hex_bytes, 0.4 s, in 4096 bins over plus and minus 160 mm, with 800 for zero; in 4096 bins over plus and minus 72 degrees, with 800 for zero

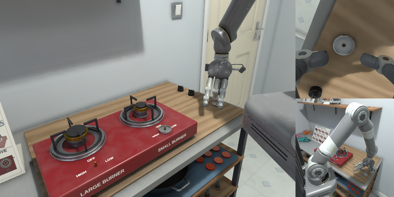R 304 415 842, -1 100 -3, -45 -3 -89, 49, tips 0 -37 159, 30 124 157, 0 35 161, -30 125 157. Base. Camera 1289, -3 43 90, 100 6 0

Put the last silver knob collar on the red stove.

7F18029A2800800800AE1800800800800800800800800800800800800800800800
